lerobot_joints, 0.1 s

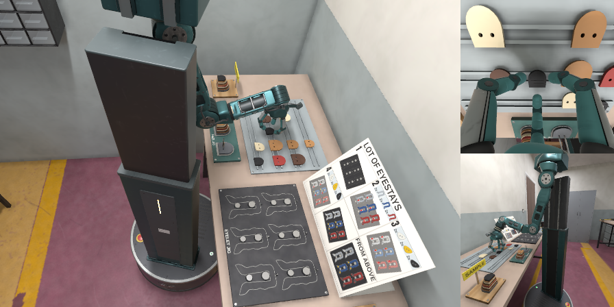R joints 68 10 100 33 -86 128, 281 -340 39, 0 0 -100, -98 20 0, 44, tips 0 -30 153, 26 15 153, -26 15 153. Torso joints 776. Base. Camera -618 -240 979, 60 4 -80, 19 -98 10
{"j1.pos": 68.1, "j2.pos": 10.1, "j3.pos": 100.0, "j4.pos": 32.7, "j5.pos": -86.2, "j6.pos": 128.3, "grip.pos": 30, "thumb_x.pos": 0.0, "thumb_y.pos": -30.1, "thumb_z.pos": 152.6, "index_x.pos": 26.2, "index_y.pos": 15.1, "index_z.pos": 152.6, "middle_x.pos": -26.1, "middle_y.pos": 15.1, "middle_z.pos": 152.5, "t1.pos": 776.1, "forward.pos": 0.0, "left.pos": 0.0, "turn_left.pos": 0.0}

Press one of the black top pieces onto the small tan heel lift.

{"j1.pos": 68.0, "j2.pos": 9.9, "j3.pos": 100.2, "j4.pos": 32.6, "j5.pos": -86.0, "j6.pos": 128.2, "grip.pos": 30, "thumb_x.pos": 0.0, "thumb_y.pos": -30.2, "thumb_z.pos": 152.6, "index_x.pos": 26.2, "index_y.pos": 15.3, "index_z.pos": 152.7, "middle_x.pos": -26.2, "middle_y.pos": 15.2, "middle_z.pos": 152.6, "t1.pos": 776.1, "forward.pos": 0.0, "left.pos": 0.0, "turn_left.pos": 0.0}
